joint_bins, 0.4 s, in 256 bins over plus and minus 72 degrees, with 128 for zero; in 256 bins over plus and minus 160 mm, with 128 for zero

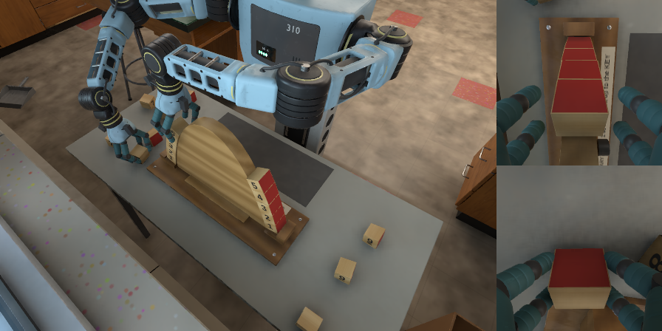R joints 87 63 -116 88 -69 59 -1, 455 -314 788, -8 32 -95, -97 -26 0, 40, tips 18 -28 131, 19 28 131, -19 28 131, -19 -28 131. L joints 97 -5 -93 81 -82 82 -95, 390 -141 969, 0 -10 -100, -100 1 0, 68, tips 18 42 131, 19 -42 131, -19 -41 131, -19 41 131. Torso joints 677. Base. Camera 715 360 1520, -48 -38 -79, -61 79 -1

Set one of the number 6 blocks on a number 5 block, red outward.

150 135 128 149 121 145 151 57 128 128 128 128 128 128 128 128 128 128 128 128 142 134 138 129 138 140 154 132 128 124 128 128 132 128 128 132 128 128 124 128 128 128 128 128
